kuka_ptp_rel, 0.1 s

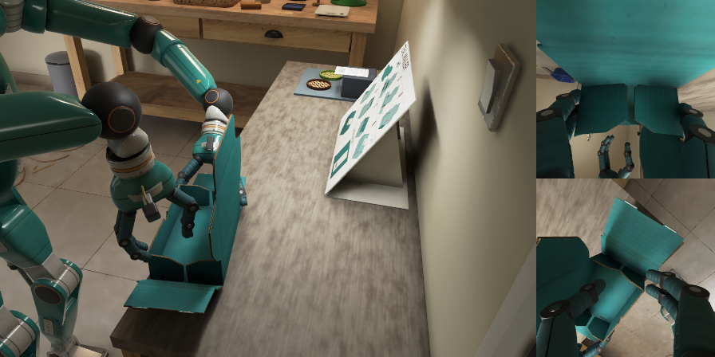R joints 91 48 -77 81 -91 75 11, 571 -127 926, 13 10 -99, -74 -65 -16, 55, tips 0 -36 146, 12 36 147, -12 36 147. L joints 64 53 -69 76 -51 42 15, 549 105 833, 14 -78 -62, 99 17 2, 126, tips 0 80 143, 12 -67 148, -12 -68 148. Torso joints 474. Base. Camera 837 -563 1383, -18 80 -57, 97 24 2

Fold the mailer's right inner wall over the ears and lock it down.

R: PTP_REL {A1 -1.53, A2 3.71, A3 0.39, A4 3.88, A5 -1.08, A6 -2.27, A7 -4.14}
R: GRIP(55.6)
L: PTP_REL {A1 0.07, A2 -0.60, A3 0.49, A4 -1.63, A5 0.63, A6 2.20, A7 -1.81}
L: GRIP(114.3)
